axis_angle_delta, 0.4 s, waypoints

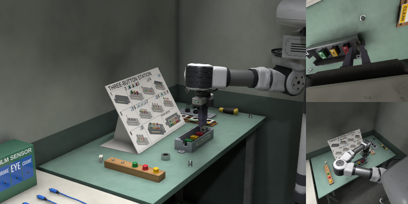R 605 -35 67, -1 1 -100, -1 -100 -1, 21. Camera -208 1552 675, 54 -80 -28, -83 -56 -1

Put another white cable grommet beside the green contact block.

position: 3.8 14.1 1.2; rotation: -0.01 0.00 -1.00 16.6; gripper: 3.2
